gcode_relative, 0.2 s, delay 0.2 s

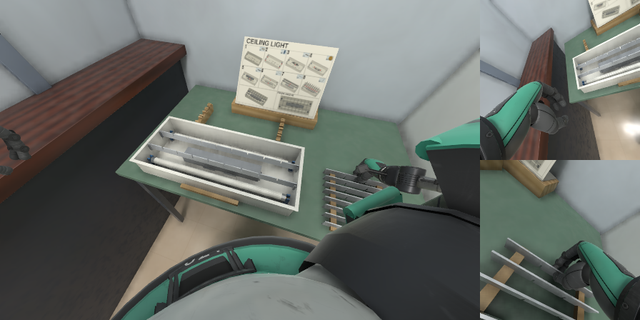R 201 -600 30, 5 -5 -100, 76 -64 7, 1, tips 15 38 125, 24 53 126, 6 54 125, -10 41 66, -21 39 60. L 408 309 340, 0 0 -100, -94 35 0, 18, tips 15 -30 124, 24 -63 125, 6 -64 125, -10 -40 66, -21 -40 59. Base. Head -22 53. Camera 80 -28 592, 54 -23 -81, -38 -93 1

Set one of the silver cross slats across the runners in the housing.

T1 G91 G1 X0.5 Y-0.2 Z7.3 A0.0 B0.0 C0.0 S0.0
T1 M100 (thumb) 1.1 4.1 -4.6
T1 M100 (index) -0.7 -2.6 -2.6
T1 M100 (middle) -0.2 -3.3 -2.3
T1 M100 (ring) 0.0 0.0 -1.7
T1 M100 (little) 0.0 1.0 -1.7
T2 G91 G1 X0.0 Y0.0 Z0.0 A0.0 B0.0 C0.0 S18.1
